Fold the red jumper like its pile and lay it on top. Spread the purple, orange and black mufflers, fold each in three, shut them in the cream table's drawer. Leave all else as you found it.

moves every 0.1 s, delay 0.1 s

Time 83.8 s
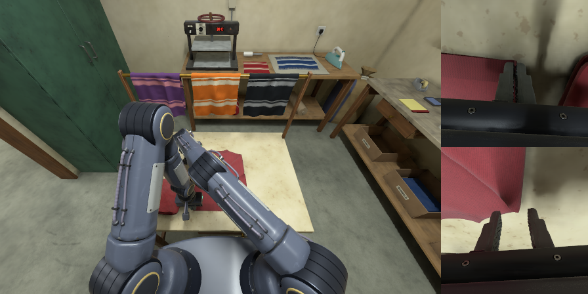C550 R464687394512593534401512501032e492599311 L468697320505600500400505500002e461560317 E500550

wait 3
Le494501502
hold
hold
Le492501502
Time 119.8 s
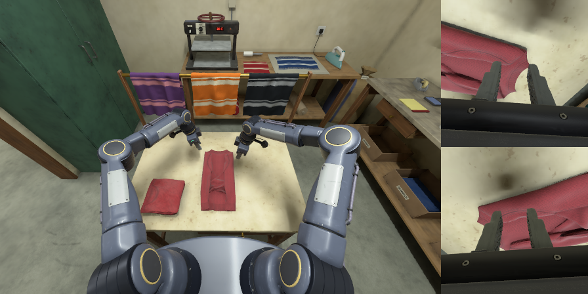C550 R523675387481598508481504402030e583590327 L470676399526596506483499599033e416606328 E500550

R501507535504485503500 L499504502506513502500
R501506528504488502500 L500504501504510501500
R500504520503491501500 L500503500503507501500
R499501509 L500500500502504501500
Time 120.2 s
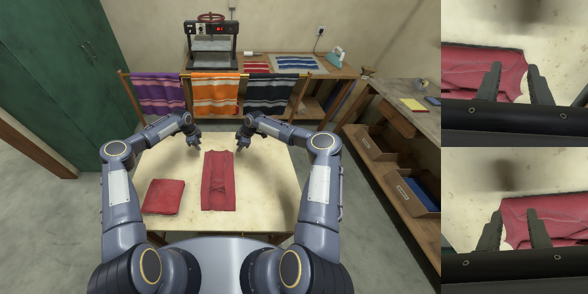C550 R523678400476597508499508400030e579599331 L470678400525597508499492600033e416607328 E500550

R500500502501499500500
Re501507501 L500499499
hold
hold
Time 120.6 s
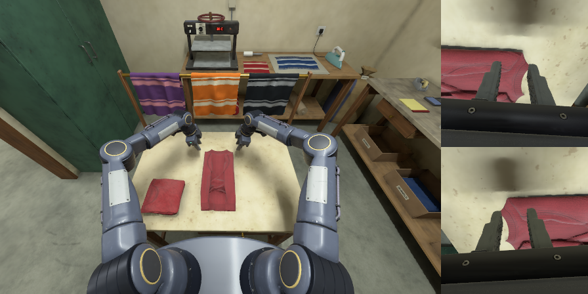C550 R523678401476597509500509400030e579601331 L470678400524597509500491600033e416607328 E500550

hold
hold
R499498499
R499497499 L499499499
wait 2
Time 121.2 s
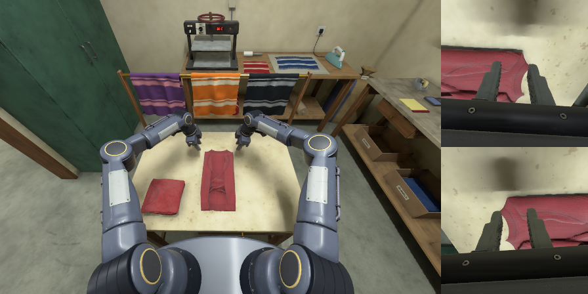C550 R523678401476597509500509400030e579601331 L469678400524597509500491600033e416607328 E500550

hold
R497503501498500500503 L504503500498500500500
R494508502496500500500 L507508502496500501500
R490513503494500499500 L511513504494500501500
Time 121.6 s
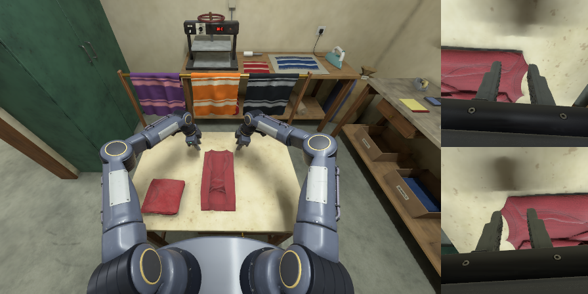C550 R522679401476597507500507400030e576603333 L470679401524597507500493600033e419609330 E500550

R488516505493500499500 L514515505493500502500
R487517505493500498500 L515516505493500502500
R487516504493500498500 L514516504493500502500
R489512503494500499500 L511512503494500501500
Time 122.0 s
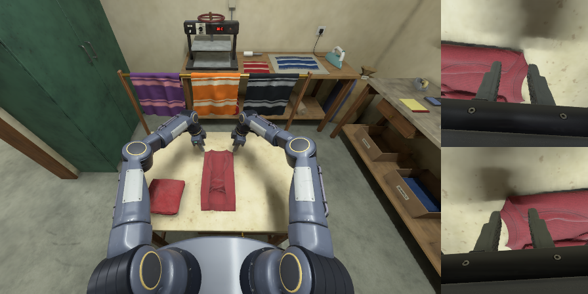C550 R517686403478598497500497400033e561612336 L476686403522597496500504600033e435616334 E500550

R493510501496500499500 L508510501496500501500
R497513500 L504513499
R499518499 L501518498
R500517498500500500500 L500516499
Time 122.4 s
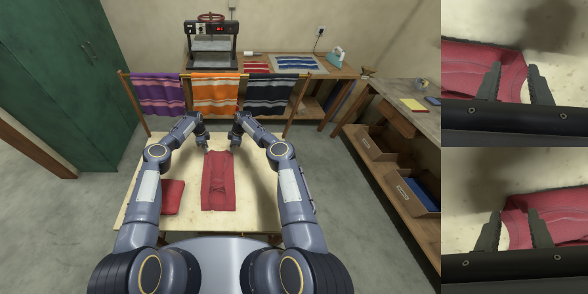C550 R514692404479597492500491400033e552618337 L479692404521597491500509600033e444621335 E500550

R500512498 L500511499
R500506498 L500506498
R500503498500500500495 L500504498500500500495
R501501497 L500502497
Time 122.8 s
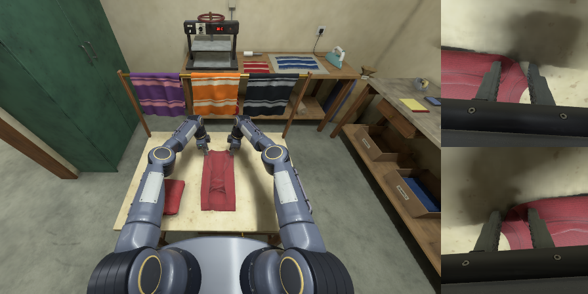C550 R514697404479597491500491400033e550621336 L479696404521597491500509600033e447623335 E500550

R500500496500500500488 L500501495500500500489
R501500496
R500500496501500500493 L500501495501500500488
R500500496 L500501496
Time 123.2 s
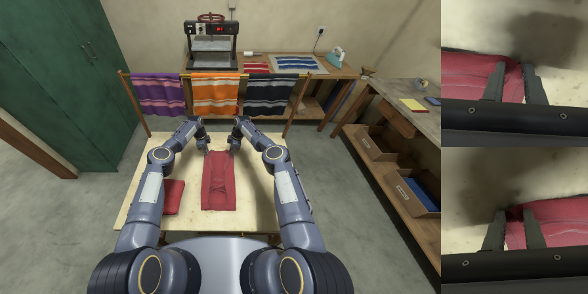C550 R515697404479597491500491400016e553620337 L479697404521597491500509600017e444623335 E500550

R500500495500500500492 L499501495500500500492
R500500494500500500493 L499502493500500500492
R501501492500500500495 L499502492
hold
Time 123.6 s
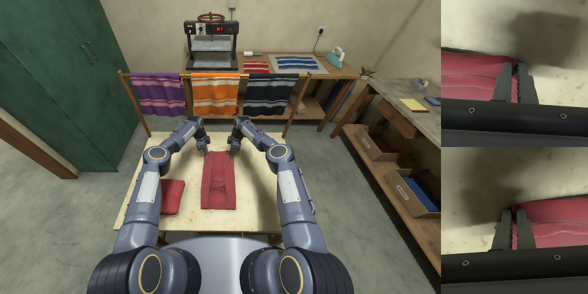C550 R514697402479597492500492400005e556619337 L479696402521597492500508600007e440621335 E500550

hold
hold
L500502497
hold
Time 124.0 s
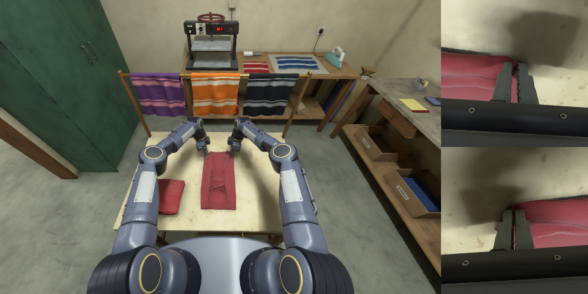C550 R515697401479597492500491400002e557618337 L479696402521597492500508600006e439621335 E500550

hold
R500497498501500500500 L500498497
R500492498502500500500 L500493497502500501500e492499499
R500487497504500500500 L500488496504500500495e483493498
R500484495505500500500 L499483495505500500500e480488498
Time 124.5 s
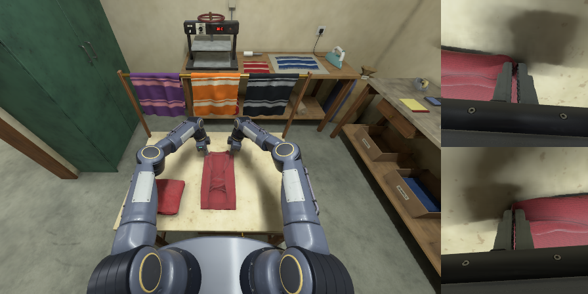C550 R514694401479598494500494400002e561615336 L479694401521598494500506600006e435620334 E500550

R501482494505500500500 L499482494505500500500
R501483493505500500500 L500483493505500500500
R500483492505500500500 L500484493505500500500
R500484490505500500500 L499484491505500500500
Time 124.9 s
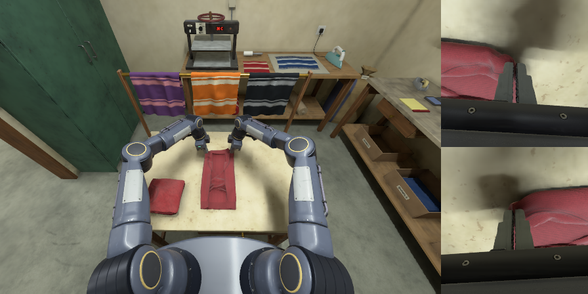C550 R515686398479598502500502400002e569606335 L479687398520598502500498600003e426612332 E500550

R500485489505500500500 L500485489505500499500
R500486488505500500500 L500486487505500499500
R500489489504500500500 L500489489504500500500
R500493492503500500500 L499493492503500500500
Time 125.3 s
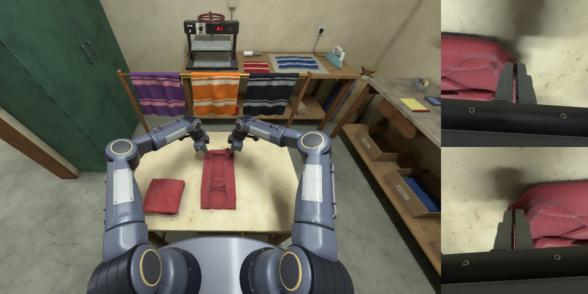C550 R515681394479597509500509400002e575598332 L479681394521597509500491600003e419606329 E500550

R500496495 L500496495
hold
hold
hold
hold
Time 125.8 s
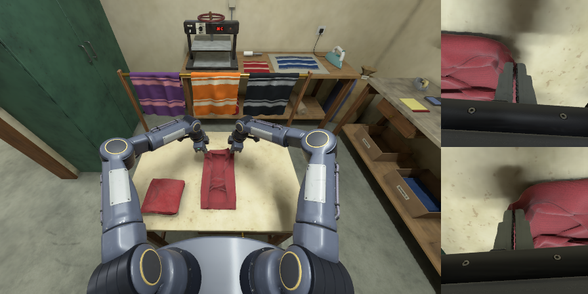C550 R515680393479597510500510401002e576596332 L479680393521597510500490599003e417605328 E500550

R500495497502500500500e503500500 L500495497502500500500
R500491493503500500500 L500491493503500500500e493495497
R501488489504500500500 L500488489504500500500e490492495
R500487486505500499500 L500487486505500500500e488489493
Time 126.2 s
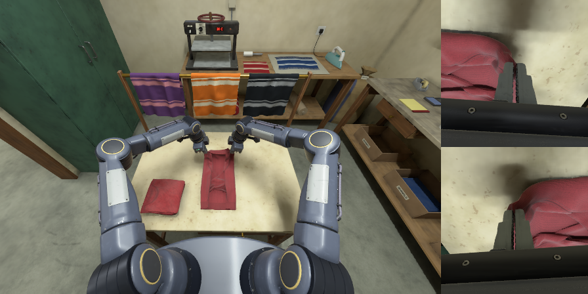C550 R515678391479597514500514401002e579594330 L479678391521597513500486599003e414603327 E500550

R500485485505500500500 L499485485505500500500
R500486484505500500500 L500486484505501500500
R500488483505500500500 L500488484506501500500
R500489483506500500500 L500489483506500500500
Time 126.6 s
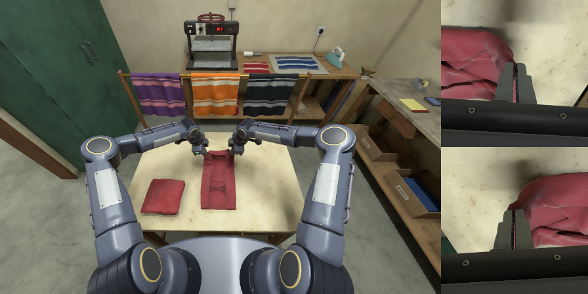C550 R514673385479595521500522402002e582585326 L479673385521595521501478598003e409596323 E500550

R500489482506500500500 L500489482506500500500
R500491482505500500500 L500490482505500500500
R500493485504500500500 L500493485504500500500
R500495490503500500500 L499496490503500500500
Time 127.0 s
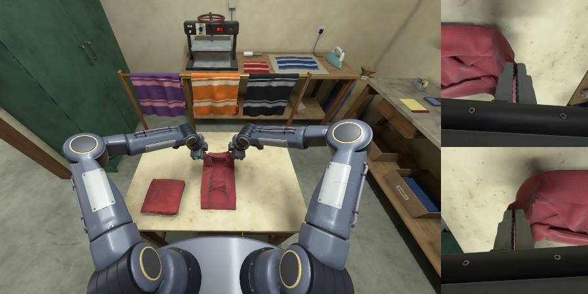C550 R515669378479593529500529404002e584577322 L479669378521594529500471596003e405589319 E500550

R500498494 L500498495
R500499498501500500500 L500499497
hold
hold
